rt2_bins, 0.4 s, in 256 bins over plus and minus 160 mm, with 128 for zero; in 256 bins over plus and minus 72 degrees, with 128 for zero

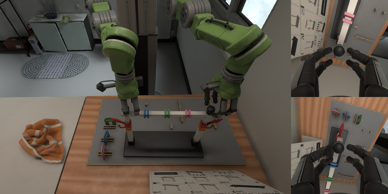R 642 7 322, 0 0 -100, -97 -26 1, 36, tips 18 -26 146, 18 26 147, -18 27 146, -18 -26 147. L 642 323 321, 0 0 -100, -96 -27 0, 37, tips 18 27 147, 18 -27 146, -18 -27 146, -18 27 147. Base. Camera 999 80 786, -66 -2 -75, -2 100 -2

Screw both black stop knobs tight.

0 128 128 128 128 128 128 181 128 128 128 128 128 128 128 128 128 128 128 128 129 128 127 128 128 128 180 128 128 128 128 128 128 128 128 128 128 128 128 128 128 128
